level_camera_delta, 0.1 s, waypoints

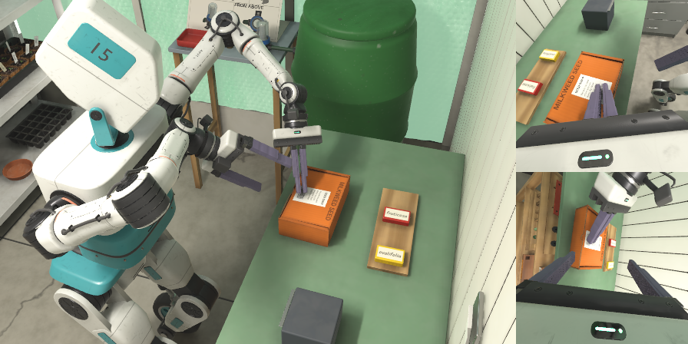R -6 928 1002, 81 58 5, 57 -79 -22, 128. L 74 1025 1045, 5 72 -69, -100 1 -7, 5. Base. Camera 1105, -3 68 74, 100 4 0

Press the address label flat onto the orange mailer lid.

R501500500500500500500 L500483508501499501531 B499500500
